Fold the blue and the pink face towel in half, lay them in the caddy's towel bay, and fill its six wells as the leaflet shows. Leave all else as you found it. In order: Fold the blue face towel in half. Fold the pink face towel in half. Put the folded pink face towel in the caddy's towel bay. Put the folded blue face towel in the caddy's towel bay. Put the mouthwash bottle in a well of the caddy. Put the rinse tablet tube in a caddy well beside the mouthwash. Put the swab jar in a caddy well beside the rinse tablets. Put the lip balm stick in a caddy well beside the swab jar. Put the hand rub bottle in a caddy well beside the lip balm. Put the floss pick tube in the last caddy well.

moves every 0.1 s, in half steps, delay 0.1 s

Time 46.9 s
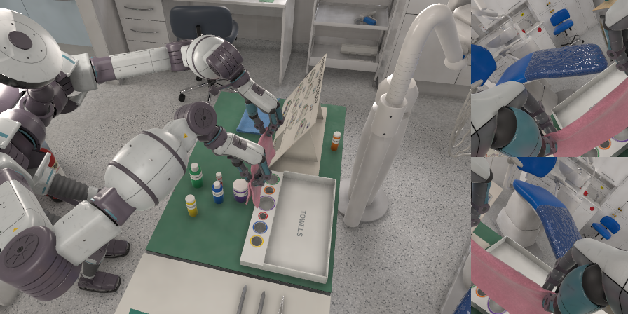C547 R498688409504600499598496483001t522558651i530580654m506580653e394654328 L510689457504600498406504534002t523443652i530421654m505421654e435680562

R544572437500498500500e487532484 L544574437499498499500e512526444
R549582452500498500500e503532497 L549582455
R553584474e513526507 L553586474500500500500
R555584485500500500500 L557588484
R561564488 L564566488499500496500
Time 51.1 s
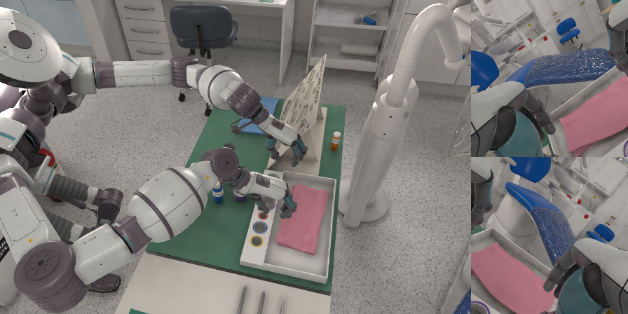C547 R513711402516599497597484483032t521532653i530584654m506584654e396666328 L526713450516599494407517533033t522468653i530416655m506415654e435693556

R405480565500502506500e493484496 L407482563501502507500e469500583
R410484574501502507500e506484506 L413486571e464498586
R417488581e517484517 L420488581501500507500e458498589
R430492591500500506500e531484529 L428492590e454498587
R438496600500500506500e545484543 L438496597501502507500e447498591
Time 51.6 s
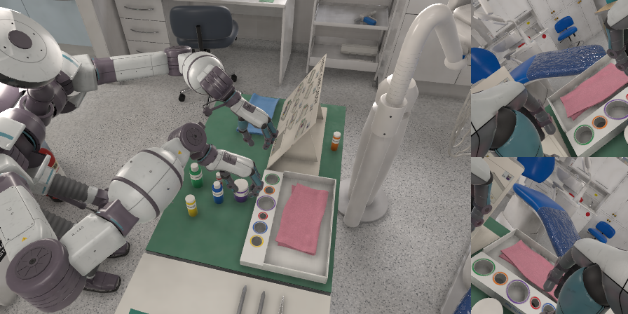C547 R493707418514599498597486482032t521532653i530584654m506584654e394663327 L506709465513599495407514534033t522468653i530416655m506415654e427693578

R451500607e557486559 L452502606e441498591
R462504613500502506500e566488570 L465504613503500506500e437498590
R476508616e571490581 L478508617501500504500e434498584
R487510616e571492590 L489510617501502504500e431498578
R499514616500500503500e570494597 L500516617501502504500e433498571
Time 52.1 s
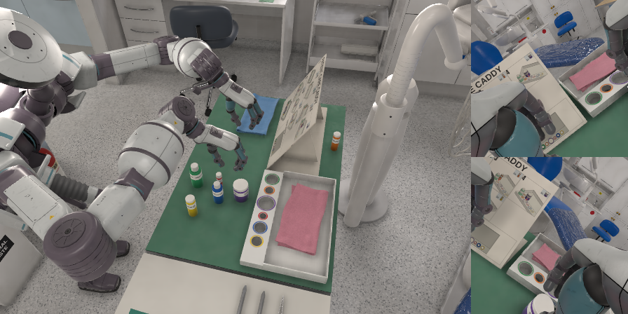C547 R481708447511599498598489481032t521532653i530584654m506584654e408659341 L494709495510599496407511535033t522468653i530416655m506415654e412693600

R507514616500500503500e565498601 L507514616501500504500e436498563
R510518616500500503500e560502604 L510520616e436494560
R513516616e555502605 L514516615500500503500
R512518615501502501500e550502608 L514516615
R513516613e544506608 L514516615501500501500
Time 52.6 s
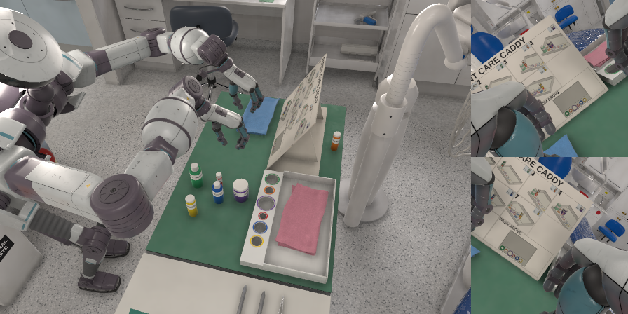C547 R483711473508600498598492481032t521532653i530584654m506584654e425659367 L496713521508600497407509536033t522468653i530416655m506415654e395692617

R513518613501500501500e538510608 L513518616501500501500
R513518613e533510608 L514516615501500501500
R514516615500500500500e527508611 L514514615501500501500
R513516613500500500500e523512615 L513518613500500503500
R513516613501500501500e516508610 L514516615500500503500
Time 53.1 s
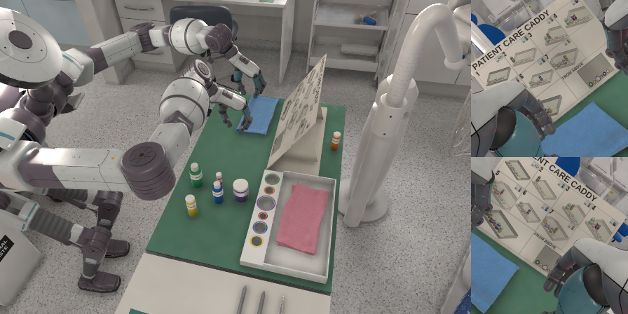C547 R487716505506600498598494480032t521532653i530584654m506584654e435661394 L501717552506600498407507536033t522468653i530416655m506415654e382690626

R512516609 L513516610501500501500
R510512588 L510512591
R508510562 L506510564
R505504531501502499500 L504506533501500501500
hold
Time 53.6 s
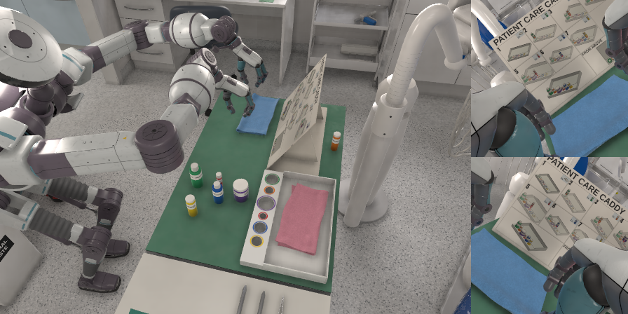C547 R489719527505600498598495480032t521532653i530584654m506584654e437664419 L503720575505600498407506537033t522468653i530416655m506415654e374689631

hold
hold
hold
hold
R501520499 L503518500500502500500
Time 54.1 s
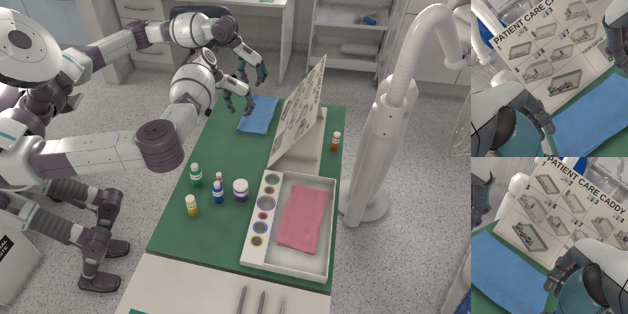C547 R489719527505600499598495479032t521532653i530584654m506584654e437664420 L504720575505600498407505537033t522468653i530416655m506415654e374689631

R503542497e501516499 L506540497
R504568496e501528496 L507566496500502500500
R504576496e503536503 L509578494
R501572496e503540503 L506574497500502500500
R499558499e501532501 L501560499
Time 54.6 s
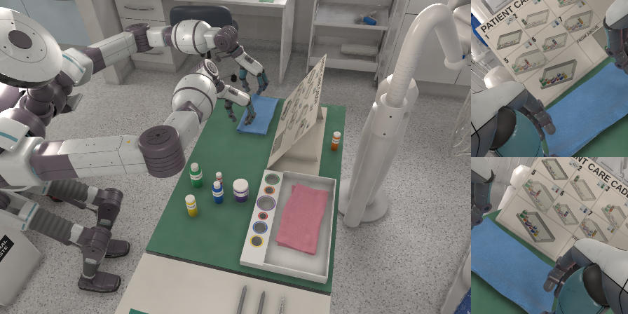C547 R490733527505600499598495479032t521532653i530584654m506584654e438669420 L505733574505600498408505538033t522468653i530416655m506415654e374692630

R500540500 L500538500
R499528499 L500526500
R500514500500502500500 L500516500
L500510500
hold
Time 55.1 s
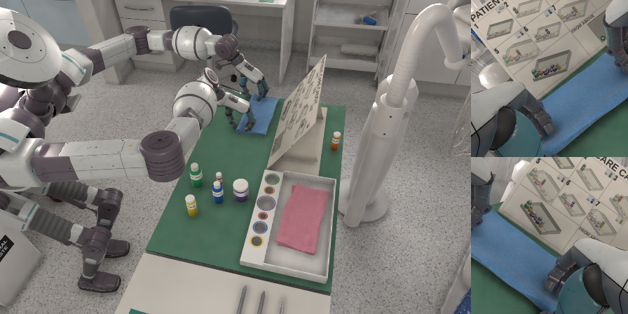C547 R490739527506600499597494478032t521532653i530584654m506584654e438674420 L505740574506600498408506539033t522468653i530415654m506415654e374695630

hold
Rt500503500i500498500m500497500 Lt500497500i500503500m500503500
Rt500505500i500496500m500496500 Lt500495500i500504500m500504500
Li500504500
Rt500504500i500496500m500501500 Lt500496500i500505500m500504500
Rt500503500i500496500 Lt500497500i500505500m500505500
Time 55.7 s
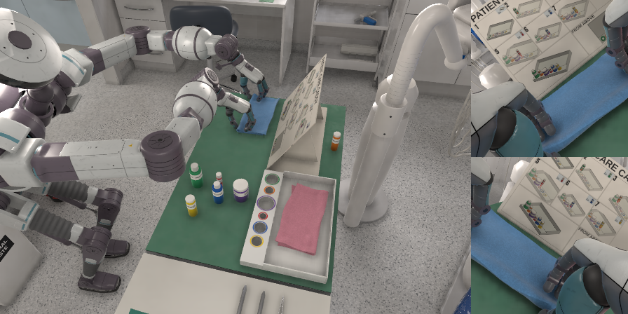C547 R491739527507600499597493478026t521536653i530582654m506582654e438674420 L505740574506600498408506539027t522464653i530417655m506417654e374695630

Rt500503500i500495500 Lt500497500i500506500
Rt500503500i500499500 Lt500497500i500501499m500505500
Rt500503500 Lt499497500m500506500
Rt500503500i500500499m500501501 Lt499496500m500501499
Rt500503500 Lm500500499
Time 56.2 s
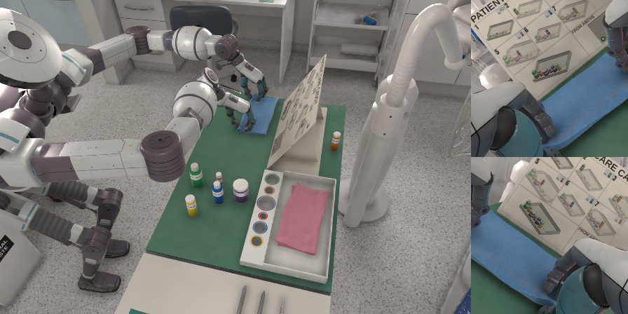C547 R490739527507600499597493478022t522540653i530582655m506583654e438674420 L505740574506600498408506539020t522460653i530419655m506421655e374696630

Rt500503500 Lt500496500i500499500
Rt500503500i499500500 Lt500496500
Rt500503500 Lt500496500
Rt499503500 Lt500496500i500499500m500500501
Rt499503500 Lt500496500
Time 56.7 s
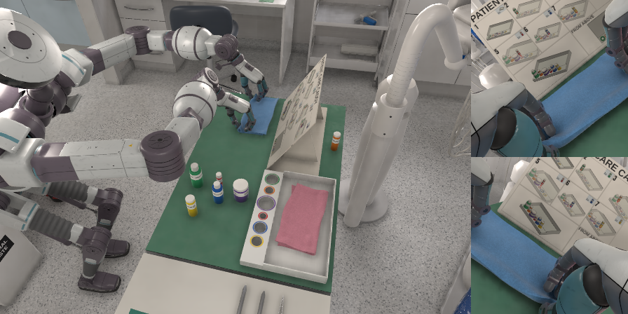C547 R490739527507600499597493478019t522544653i530583654m506584654e438674420 L505740574506600498408506539016t521455653i530418654m506420654e374696630

Rt500503500 Lt500496500
Rt500503500 Lt500495500
Rt500503500 Lt500495500
Rt500503500 Lt500494499i500499500m500500499
Rt500503500 Li500501500m500502499
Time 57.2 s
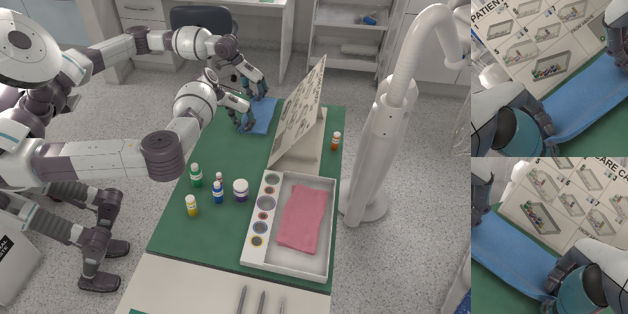C547 R490739527507600499597493478014t521549653i530583655m506584654e438674420 L505740574506600498408506539011t522449654i530417654m506419655e374695630

Rt500503500 Lt500492497i500504499m500504499
Rt500503500 Lt501488495i500508498m500506499
Rt500504500 Lt501487495i500508498
Rt500505498i500496499m500498500
Rt501510496i500493498m500497499
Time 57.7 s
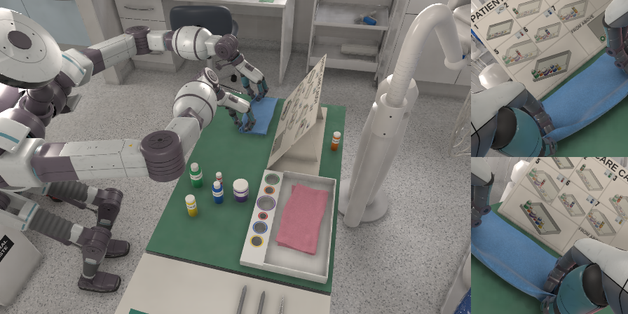C547 R490739527506600499597493478011t522553653i530583655m506584654e438674420 L505740574506600498408506539003t522443652i530419654m506420654e374696630

Rt501513495i500490498m500495499
R499504499 L500502503
R499492499 L501492501
R504478499 L506476500
R513460496i500491497m500497499 L511458497
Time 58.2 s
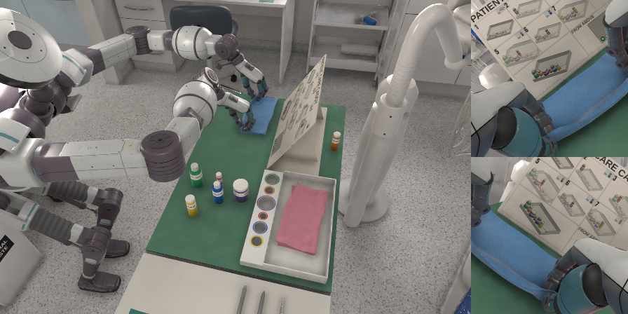C547 R490738526506600499597494478002t522559651i530582654m506581654e438674420 L505740574505600498408506539003t522443652i530420654m506421654e374695630

R517450495e499470493 L516448496
R514454494e499468496 L514454494500500500500
R510470499 L510470496
R506486500 L506488500
hold
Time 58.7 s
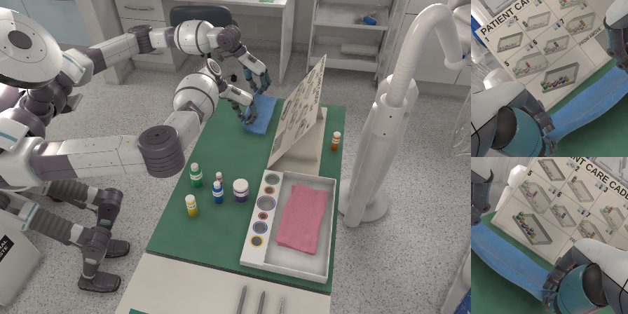C547 R493729525505600499597495478001t522559651i530581654m506580653e438668419 L508730573505600498408506539002t522443652i530420654m505422654e378693628

hold
hold
hold
hold
L500500500
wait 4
R500476500 L500476500
R500446500 L500448500e506480500
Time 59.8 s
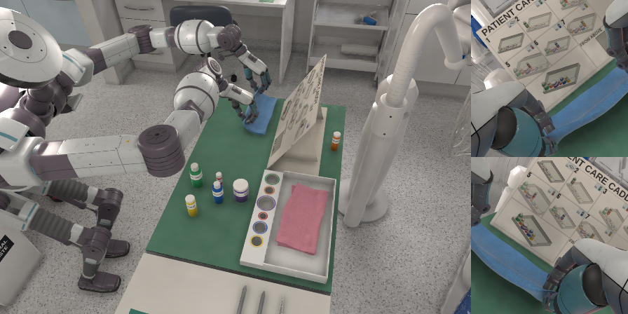C547 R493728526505600499597495478001t522559651i530581654m506580653e438668419 L508729573505600498408505539002t522443652i530420654m505422654e378693628

R500410500 L499410499e514470497
R499392499 L499390499e516468496
R501380499 L499380499e523466492
R501380499 L500380500e524462490
R501380499 L501380499
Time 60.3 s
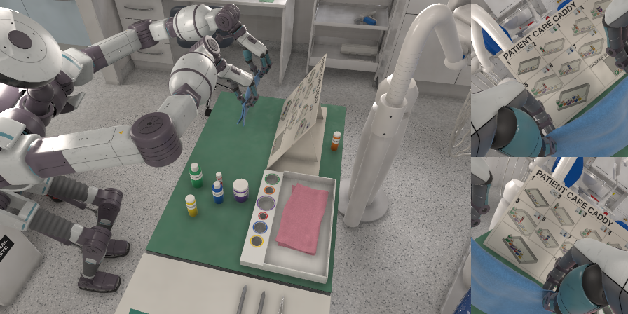C547 R493704525505600499597494478001t522559651i530581654m506580653e437657419 L508705573505600498408506539002t522443652i530420654m505422654e381687627

R499382493e487438501 L500382492
R497392469e486442474 L497392469
R496408439e486450446 L494406439500498500500
R495438407500498500500e490472415 L491438408
R495464390e488488394 L493462387
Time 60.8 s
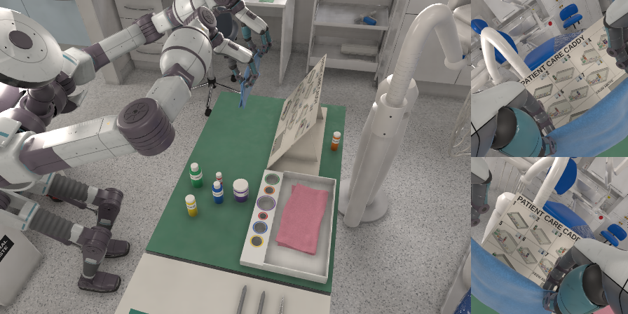C547 R493677518506600499597494478001t522559651i530581654m506580653e434643415 L507679566505600497408506538002t522443652i530420654m505422654e389678623

R493486381e486500385 L491488380
R493492381500500503500e483508388 L491492380
R491494380e477508388 L490494381500498500500
R491494380e471510388 L490492381
R493494378499498501500e464506389 L489494380
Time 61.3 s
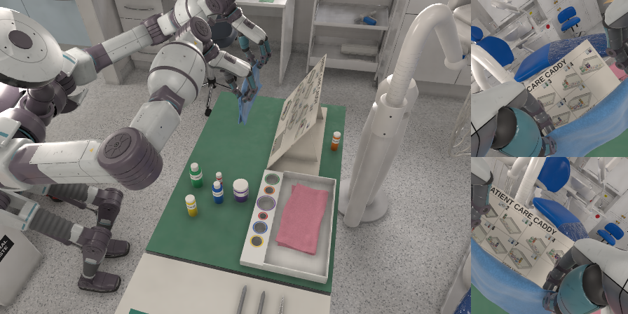C547 R490674488506600499598494479001t522559651i530581654m506580653e429642388 L505675536505600498407506537002t522443652i530420654m505422654e400676614

R493494378e461510395 L490494381
R494496380e457514396 L491496380499500501500
R496498381e453518398 L494498380
R500504380501498501500e449518402 L498504378500498500500
R505512380e446524405 L504510381
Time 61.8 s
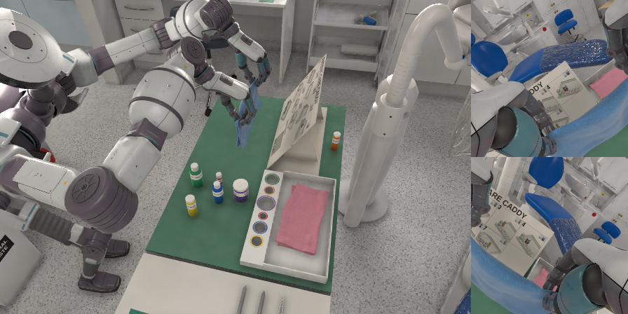C547 R489673458506600499598494481001t522559651i530581654m506580653e419645361 L502674506505600498407505537002t522443652i530420654m505422654e413674601

R511520380e446526413 L510520381499498499500
R517530383499500501500 L515530384
R525536389499498501500 L522536389
R529544393e450538434 L527542393500498500500e543506421
R534548394500498500500e451536442 L529548396e539506423
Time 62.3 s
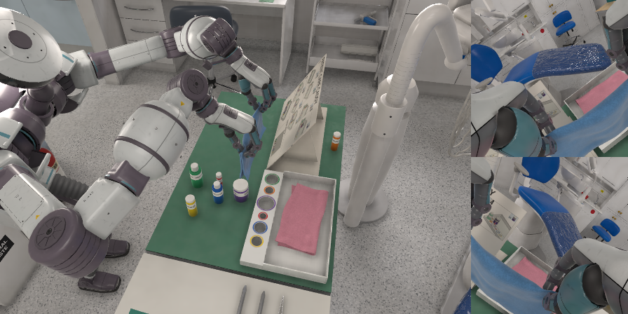C547 R492679428505600499598495482001t522559651i530581654m506580653e405653339 L505680477505600498407505535002t522443652i530420654m505422654e426674582

R535550396e452536446 L532550399
R538554399e458538454 L535554401499498499500
R541558401500498500500e459536459 L539558403
R543562413e466528469 L543562413
R546572424 L549570427500498500500
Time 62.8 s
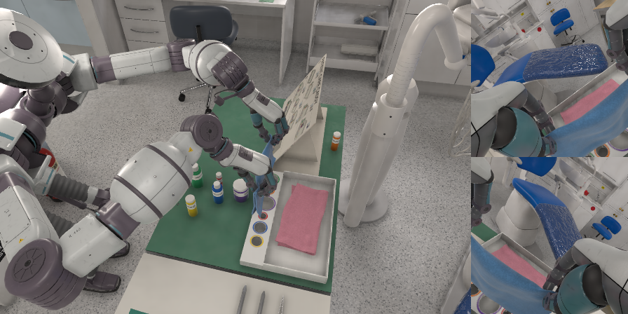C547 R502692403504600499599496484001t522559651i530581654m506580653e394662327 L514693451504600498406505534002t522443652i530420654m505422654e435677561

R554578450500500500500 L556578451
R560584469 L561584471500500500500
R567574482 L567574485
R568558487e527522521 L569556488499500496500
R568542487500500494500e529514524 L568542487499500493500
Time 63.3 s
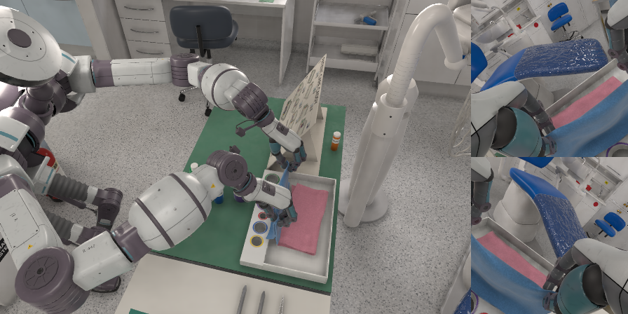C547 R516711392503600499599497484001t522559651i530581654m506580653e395670327 L528712440503600498406503533002t522443652i530420654m505422654e438683545

R565536487499500493500 L565538487499500493500
R560540486499500490500 L562542489496500490500
R552552491497500486500 L557552489496500487500e500522477
R547558491499500484500 L550560493496500484500m501504498
R541556493497500486500 L541554493496500484500
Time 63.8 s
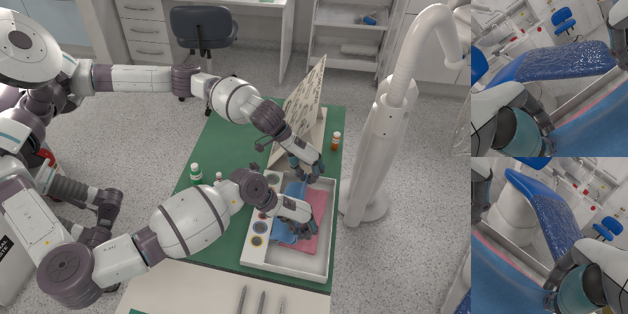C547 R532722388510599498598490484001t522559651i530581654m506580653e401675332 L544723436509599497406510533002t522443652i530420654m505422654e440689535

R531546495497500489500e504522507 L530548496496500490500
R521536499499500490500e506512506 L524536499496500493500
R511520500e503506503 L514518500
Re500506500
L500498500500500497500
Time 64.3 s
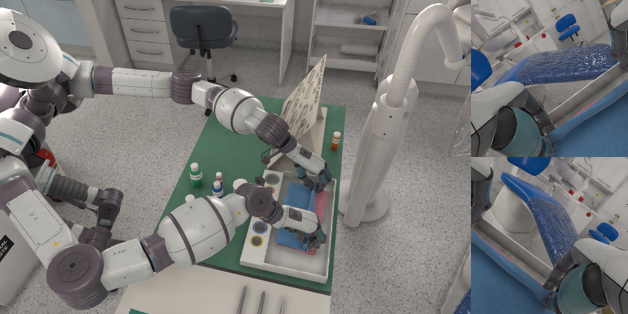C547 R538732387517599497597483484001t522559651i530581654m506580653e403680334 L550733435516599494407517533002t522443652i530419654m506421654e439694532

hold
hold
R504498499t501505498i499493499m500499500 L506500500t500494497i500505499m500503499
R509498497t500490501i499500500m500504501 L507500499t500512501i500496500m500494500
R511496497t500475502i500507500m500509501 L511496497t499531502i500487501m500485501
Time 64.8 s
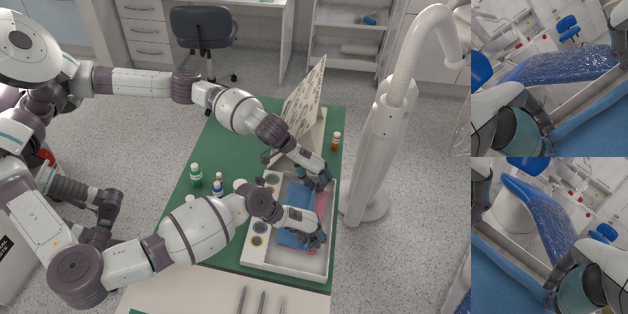C547 R538731387517598497597483484001t522559651i530581654m506580653e403680334 L550732435517598494407518533002t522443652i530419654m506421654e439694532

R514494497t500470502i500510501m500510501 L513494496t499536502i500484501m500482501
R517490497t499476501i500509501 L516490496
R518488496i500504500 L518490496t500512499i500495500
R518488496 L521486496
R518482496 L520482495
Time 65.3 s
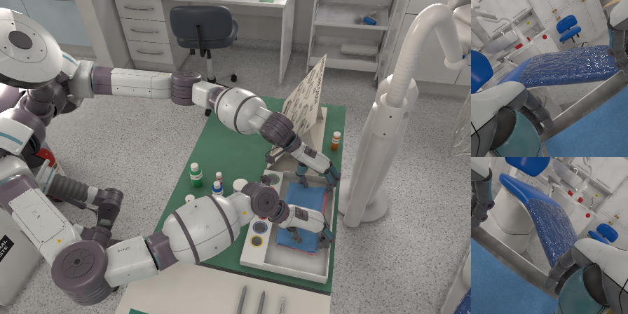C547 R542729386517599497597483484044t521526653i530591655m506590655e405680336 L554730434516598494407517533057t521480653i530403655m506403655e439693528

R513466496 L513466496t500501500
R501446499 L500448500
R475428500501502501500e489466486 L476430504500500500500e504466524
R448420498500502503500e473460470 L448428509501502501500e501468550
R417436495500502506500e454468453 L419446518503506503500e496486574
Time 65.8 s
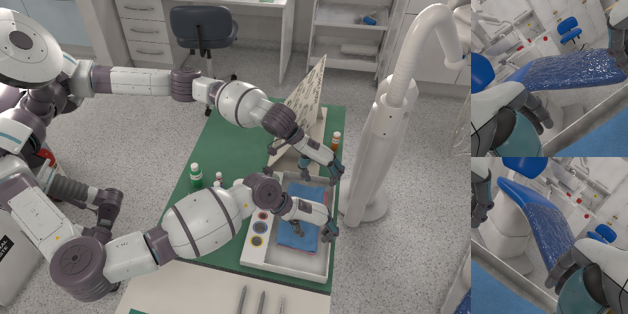C547 R542717385516599498597483484045t521525653i530591654m506591655e406676337 L554719434516598494407517533058t521481653i530403655m506403655e440687526

R395460493501504507500e443480444 L398476519503508506500e491508585
R386480492501506510500e434488441 L388498520503508509500e488514588
R386480492503504511500e434488444 L385500520503508509500e485510582
R383480492503504511500e434488450 L384496521503508509500e484508575
R381478493503504511500e434488453 L384494521503510509500e482506568
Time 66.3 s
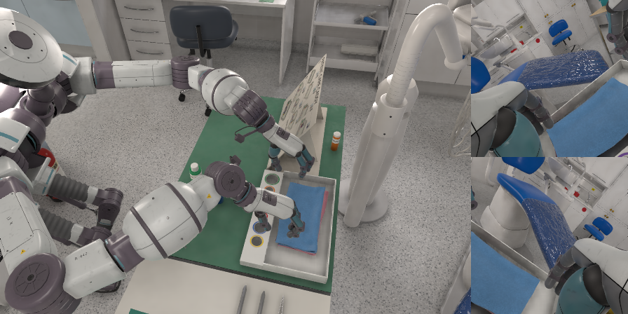C547 R515708384511599498597489481045t521525653i530591654m506591655e391671324 L528714439513599495409514539058t521482653i530403655m506403655e438687547

R381478493503504511500e434490455 L385496520503510509500e482506562
R383478492503504511500e434490458 L387496521503508509500e481504561
R383480492503504511500e434490461 L385498520503508509500e482502554
R387480493503504511500e437492467 L385496520503508509500e481500552
R408482495501504510500e449494474 L385496520504508510500e483500545
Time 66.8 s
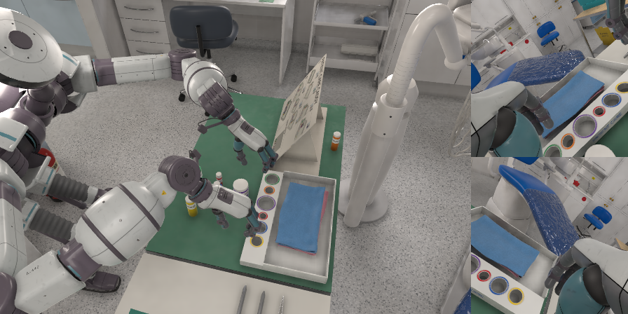C547 R485703382505600500597495477045t521525653i530591654m506591655e373668312 L499712445509600496412510546058t521482653i530403655m506403655e433689563

R432488496e465494484 L385496520506508509500e483498542
R465498498500502506500 L385498520504510507500e483498539
R487500498 L387498521503510509500e483498539
R499502499 L387496521503508509500e484498535
R500500500500500503500 L391496520503508509500e486494528
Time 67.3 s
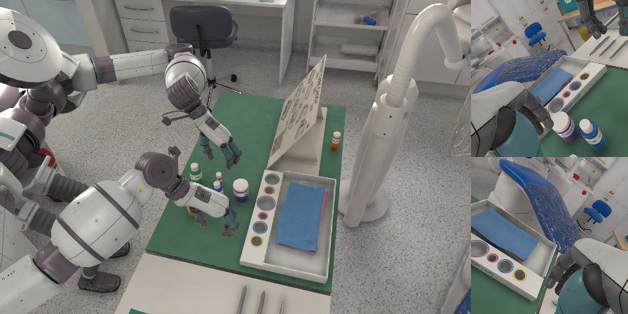C547 R473701381501600500597499475045t521525653i530591654m506591655e365668308 L473711450505600498415505552058t521482653i530403655m506403655e429689575

L408496515504508507500
L435498511
L466500505
L487500501
hold
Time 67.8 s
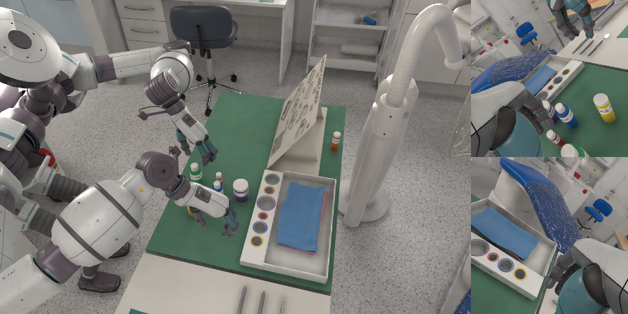C547 R473701381500600500597500475045t521525653i530591654m506591655e365667309 L453710453502600500417501556058t521482653i530403655m506403655e426688580

L500500500
hold
L499500499499496501500t500499500i500501500m500501499
L496502496499488501500t500495500i500503500m500502499
L492504491501478501500t500498500i500501500m500502500
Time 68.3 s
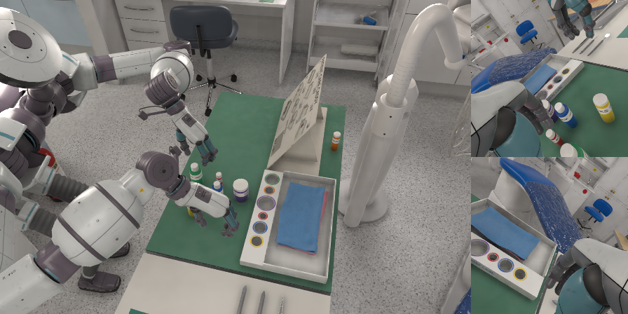C547 R473701381500600500597500475045t521525653i530591654m506591655e365667309 L453710454500600500416500555058t521481653i530403655m506403655e426688580

L489506489501468501500t500498500i500501500m500501500
L489510486500464500500m500501500
L489518486500462500500e520498458
L490538490500472500500e512508469
L494564494501484501500e502528487
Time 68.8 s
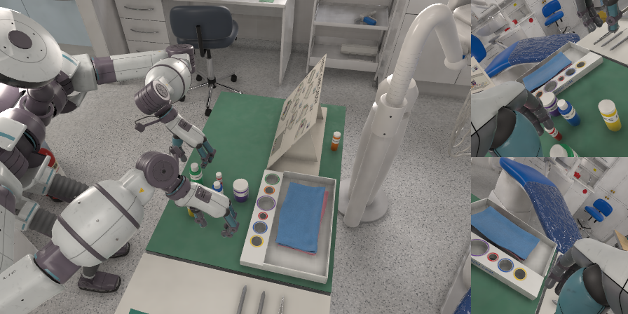C547 R473701381500600500597500475045t521525653i530591654m506591655e365667309 L450713451499600500404500529053t521478653i530405655m506405654e430688572

L497578500e493542501
L499572501e491540506
L500548500e493526507
L500522500
L500506500
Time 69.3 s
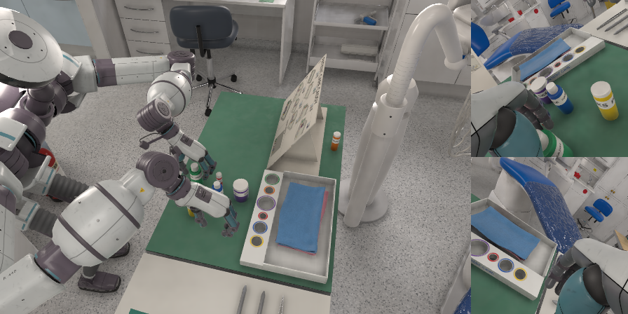C547 R473701382500600500597500475045t521525653i530591654m506591655e365667309 L450728450499600500403499525053t521478653i530405655m506405654e429696571

hold
hold
Lt500499500i500502500m500501500
Lt500496500i500505500m500505500
L500498500i500505500
Lt500496500i500505500m500505500
